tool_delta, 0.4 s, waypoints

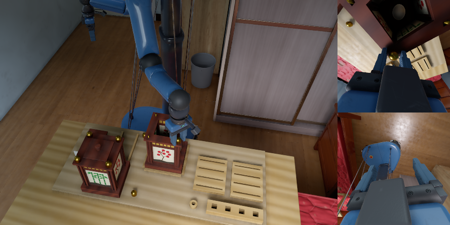R -456 956 1559, -1 100 0, -22 0 98, 94. L 36 941 746, 0 100 0, 84 0 54, 35. Base. Camera 1940, 0 72 69, 100 0 0

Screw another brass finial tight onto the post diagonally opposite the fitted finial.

L499491470500501489503 B500500500
